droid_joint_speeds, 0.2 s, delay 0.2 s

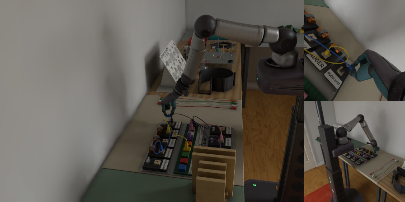R joints -13 76 -27 92 -47 -38 49, 595 -11 69, 0 0 -100, 96 29 0, 2, tips 15 35 124, 16 58 125, 7 45 62, -10 42 56, -22 42 51. Torso joints 863. Base. Camera 279 1360 885, 25 -85 -46, -97 -25 -6

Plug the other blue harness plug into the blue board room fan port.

[-0.03, -0.42, 0.21, -0.09, -0.84, 0.39, 0.96, 1.00, 0.000, 0.000, 0.000, 0.000, 0.000, 0.000, 0.000, 0.000, 0.000, 0.000, 0.000, 0.000, 0.000, 0.000, 0.000, 0.001, 0.000, 0.000, 0.00]
